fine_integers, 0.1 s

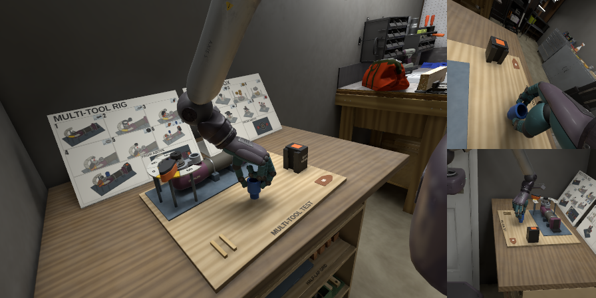R 485 34 69, 0 0 -100, -56 -83 0, 28, tips 15 25 124, 24 68 125, 6 67 125, -10 40 63, -21 39 56. Base. Camera 106 313 373, 81 -44 -40, -52 -85 -12
48454,3351,6863,-30036,9168,2,2781,1521,2469,12395,2376,6773,12517,611,6728,12524,-974,4038,6274,-2093,3909,5641,0,0,0

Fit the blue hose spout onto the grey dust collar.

53267,5591,10732,-31180,3811,26,1281,1633,4149,11962,2275,5957,12329,617,5729,12226,-977,4041,6043,-2045,4004,5447,1,-21,0
